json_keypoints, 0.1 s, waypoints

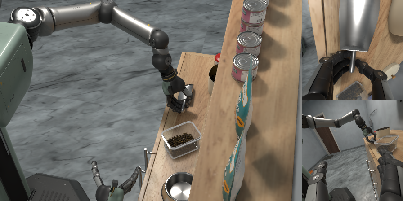R 511 -139 129, -12 99 -7, 97 10 -23, 126, tips 0 -75 145, 23 74 147, 0 74 147, -23 74 147. L 663 292 27, 39 -11 -91, 92 8 39, 10, tips 0 14 144, 23 -12 146, 0 -14 147, -23 -15 147. Camera 905 -1041 1531, -18 65 -74, 97 24 -3
{"right": {"points": [525.2, -257.7, 137.1, 440.5, -145.9, 145.4, 582.1, -131.7, 112.1], "thumb": [0.0, -75.3, 145.1], "index": [23.0, 73.6, 146.7], "middle": [0.0, 73.6, 146.7], "ring": [-23.0, 73.6, 146.7]}, "left": {"points": [615.7, 304.5, 136.4, 676.5, 293.0, 32.5, 649.2, 290.5, 21.1], "thumb": [0.0, 13.6, 143.8], "index": [23.0, -11.6, 146.0], "middle": [0.0, -13.9, 146.8], "ring": [-23.0, -15.0, 146.9]}}

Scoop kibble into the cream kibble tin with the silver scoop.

{"right": {"points": [525.0, -257.1, 137.0, 440.4, -145.3, 145.2, 582.0, -131.2, 112.1]}, "left": {"points": [615.6, 303.4, 151.3, 671.9, 291.5, 45.6, 653.5, 289.8, 37.9], "thumb": [0.0, -15.6, 126.4], "index": [23.0, 4.2, 139.1], "middle": [0.0, 5.1, 138.8], "ring": [-23.0, 4.0, 138.9]}}
